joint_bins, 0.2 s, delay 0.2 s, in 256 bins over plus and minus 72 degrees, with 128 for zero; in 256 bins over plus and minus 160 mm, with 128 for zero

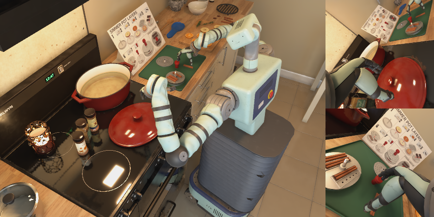R joints 85 51 -58 122 93 -113 116, 483 -69 988, 0 1 -100, 99 12 0, 76, tips 12 -5 105, 20 84 105, 6 83 106. L joints -6 78 63 125 143 -122 54, 324 418 1106, 0 0 -100, -96 28 0, 62, tips 13 -2 104, 20 -77 106, 5 -76 105. Torso joints 203. Base. Camera -320 1067 1996, 46 -53 -71, -75 -66 1

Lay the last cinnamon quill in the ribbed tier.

124 132 131 128 126 133 119 238 128 128 128 128 128 128 128 128 128 128 128 128 128 128 128 128 197 128 128 128 128 128 128 128 128 128 128 128 128 128
